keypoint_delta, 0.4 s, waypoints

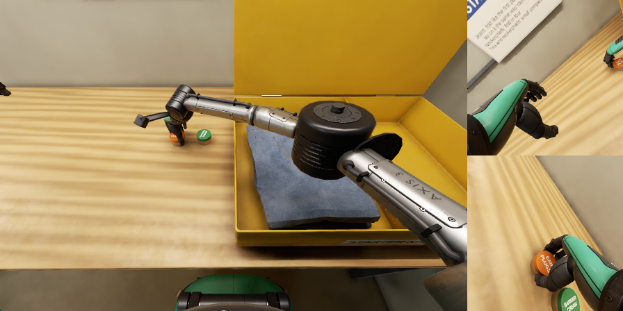R -200 430 441, 0 100 -1, -58 1 82, 46, tips 15 18 124, 21 79 125, 4 78 125, -12 72 122, -28 75 109. L -538 213 321, 4 97 25, -17 26 -95, 70, tips 15 -5 124, 21 -89 125, 4 -90 125, -12 -90 122, -28 -92 108. Base. Head 0 42. Camera 1274, 0 77 64, 100 0 0

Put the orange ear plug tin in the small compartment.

R519413497490501513510501490t501513497i500491499m500496499r500500500l500501500 L500500500501499504500501495t500500500i500500500m500499500r500500500l500500500 B500500500
